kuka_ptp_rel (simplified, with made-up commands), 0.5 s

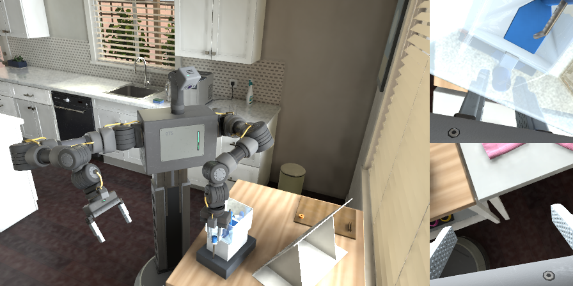R joints 100 76 -85 130 -67 -1 -69, 479 -354 284, 47 33 -82, 58 -82 0, 110. L joints 106 -2 -116 86 -65 18 134, 523 10 174, 0 0 -100, 71 71 0, 29. Torso joints 814. Base. Camera 1372 -379 1016, -83 36 -42, 38 92 4

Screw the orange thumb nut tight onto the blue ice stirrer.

R: PTP_REL {A1 0.05, A2 0.14, A3 0.04, A4 0.20, A5 -0.02, A6 0.01, A7 0.07}
L: PTP_REL {A1 4.58, A2 0.77, A3 2.81, A4 0.87, A5 -2.94, A6 4.08, A7 -0.86}
L: GRIP(34.8)
